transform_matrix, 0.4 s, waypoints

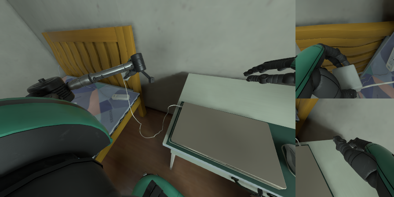R 499 -59 994, 13 16 -98, 64 74 21, 23, tips 68 88 86, 31 122 114, 5 130 121, -20 123 115, -44 104 100. L 480 527 897, -28 74 -61, -94 -35 1, 47, tips 14 -14 125, 24 -76 125, 5 -76 125, -10 -43 56, -22 -42 51. Base. Head 39 35. Camera 162 58 1213, 49 51 -71, 62 -78 -14
right matrix: -0.756 0.640 0.134 0.499 0.654 0.739 0.161 -0.059 0.004 0.210 -0.978 0.994; gripper: 0.023; thumb: 0.068 0.088 0.086; index: 0.031 0.122 0.114; middle: 0.005 0.130 0.121; ring: -0.020 0.123 0.115; little: -0.044 0.104 0.100
left matrix: 0.208 -0.938 -0.279 0.480 -0.578 -0.348 0.738 0.527 -0.789 0.007 -0.614 0.897; gripper: 0.047; thumb: 0.014 -0.014 0.125; index: 0.024 -0.076 0.125; middle: 0.005 -0.076 0.125; ring: -0.010 -0.043 0.056; little: -0.022 -0.042 0.051
base: 0.000 0.000 0.000
head: 0.684 0.619

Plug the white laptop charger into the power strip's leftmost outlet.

right matrix: -0.756 0.641 0.133 0.501 0.654 0.738 0.164 -0.061 0.007 0.211 -0.977 0.993; thumb: 0.069 0.088 0.086; index: 0.031 0.122 0.115; middle: 0.005 0.131 0.121
left matrix: 0.209 -0.939 -0.274 0.481 -0.583 -0.345 0.736 0.526 -0.785 0.006 -0.619 0.897; gripper: 0.032; thumb: 0.025 -0.078 0.090; index: 0.021 -0.043 0.114; middle: 0.005 -0.046 0.113; ring: -0.010 -0.043 0.055
base: 0.004 0.045 0.027
